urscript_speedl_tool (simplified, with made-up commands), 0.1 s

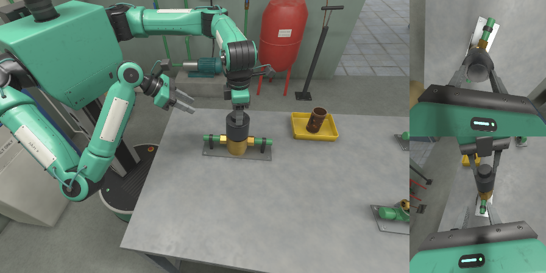R -87 444 535, 73 68 8, 12 -1 -99, 42. L 69 482 514, 1 100 0, 1 0 -100, 59. Base. Camera 673, -7 75 66, 100 9 0

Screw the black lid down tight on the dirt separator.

right: speedl(in_tool([0.000, 0.000, 0.000, 0.00, 0.00, 0.00]), a=5)
right: rq_move(158)
left: speedl(in_tool([0.000, 0.000, 0.000, 0.02, -0.02, -2.07]), a=5)
left: rq_move(119)
set_base([0.000, 0.000, 0.00])
